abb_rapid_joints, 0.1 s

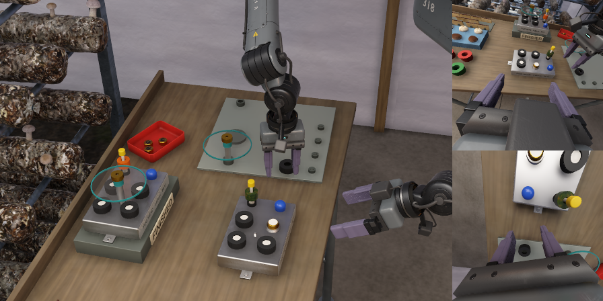R joints 63 52 -109 114 -58 -31 -109, 303 -247 94, 0 0 -100, 97 -26 0, 52. L joints 23 41 -109 120 52 -30 22, 277 11 162, 66 -56 -50, -64 -77 0, 94. Torso joints 638. Base. Camera 798 893 1111, -24 -75 -61, -94 33 -5
T_ROB_R: MoveAbsJ [63.2,51.8,-109.2,113.7,-57.6,-30.6,-109.3], vmax, fine, tool0;
T_ROB_R: g_MoveTo 52.1;
T_ROB_L: MoveAbsJ [22.8,41.4,-108.7,119.7,51.9,-30.0,21.5], vmax, fine, tool0;
T_ROB_L: g_MoveTo 94.0;
Set_torso [637.9];
Set_base [0.0,0.0,0.0];

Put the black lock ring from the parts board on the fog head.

T_ROB_R: MoveAbsJ [61.0,59.1,-111.1,115.1,-51.5,-31.7,-117.4], vmax, fine, tool0;
T_ROB_L: MoveAbsJ [22.8,41.3,-108.7,119.6,52.0,-30.0,21.5], vmax, fine, tool0;
Set_base [-0.1,0.1,0.0];
